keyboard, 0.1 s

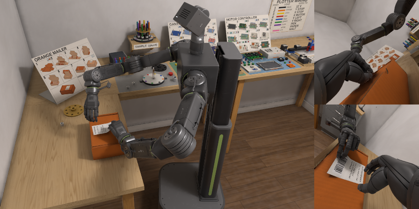R -294 790 1013, 2 100 -7, 2 -7 -100, 36, tips 12 15 105, 17 64 105, 4 64 105, -11 64 103, -23 66 92. L -202 824 981, -48 55 68, 33 84 -44, 0, tips 13 -32 104, 20 -42 105, 5 -43 105, -9 -35 50, -18 -34 45. Base. Camera 1769, 0 57 82, 100 -1 0

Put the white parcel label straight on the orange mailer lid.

R> s2
